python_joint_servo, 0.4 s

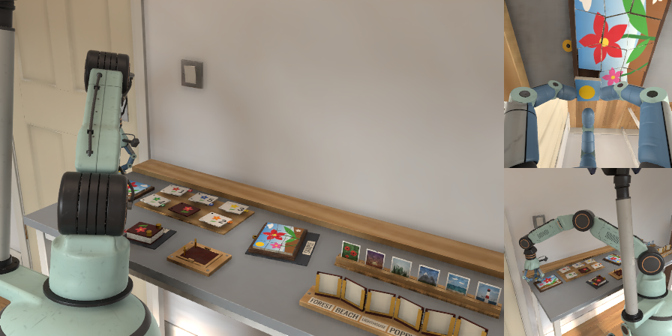R joints -42 46 63 -7 63 -106, 454 424 839, -1 0 -100, -87 49 1, 32, tips 0 -26 133, 22 13 133, -18 11 131. Torso joints 182. Base. Camera -633 -645 1427, 83 43 -36, 47 -88 3
arm.servo_j([-0.728, 0.805, 1.099, -0.129, 1.104, -1.847])
arm.gripper.move(0.032)
arm.move_thumb(0.000, -0.026, 0.133)
arm.move_index(0.022, 0.013, 0.133)
arm.move_middle(-0.018, 0.011, 0.131)
torso.move(0.182)
base.move(0.000, 0.000, 0.000)

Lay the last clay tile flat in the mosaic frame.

arm.servo_j([-0.724, 0.816, 1.107, -0.128, 1.081, -1.822])
arm.gripper.move(0.018)
arm.move_thumb(0.000, -0.024, 0.132)
arm.move_index(0.019, 0.009, 0.132)
